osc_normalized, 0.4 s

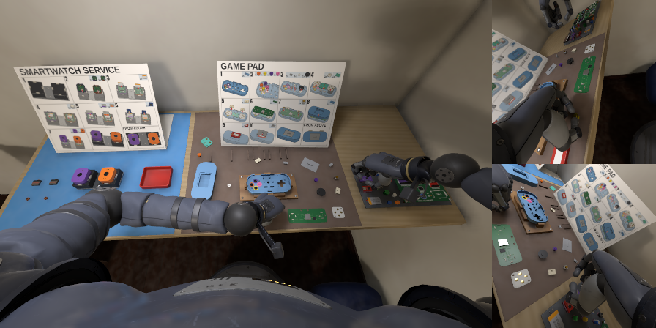R 434 -335 87, 0 0 -100, 77 64 0, 3, tips 18 33 106, 18 60 107, 6 43 74, -10 40 66, -21 39 60. L 319 -57 8, 0 0 -100, -72 70 0, 2, tips 17 -35 106, 18 -60 108, 7 -43 74, -9 -40 66, -21 -39 60. Base. Head 4 58. Camera 119 5 651, 53 4 -85, 7 -100 0

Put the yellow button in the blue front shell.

[0.000, 0.000, 0.000, 0.000, 0.000, 0.000, 0.93, 0.000, 0.000, 0.000, 0.000, 0.000, 0.000, 0.000, 0.000, 0.000, 0.000, 0.000, 0.000, 0.000, 0.000, 0.000, -0.004, -0.003, -0.002, 0.000, 0.000, 0.000, 1.00, 0.000, -0.025, 0.000, 0.009, 0.028, 0.001, 0.000, 0.000, 0.000, 0.000, 0.000, 0.000, 0.000, 0.000, 0.000, 0.000, 0.000, 0.000, 0.000, 0.000]
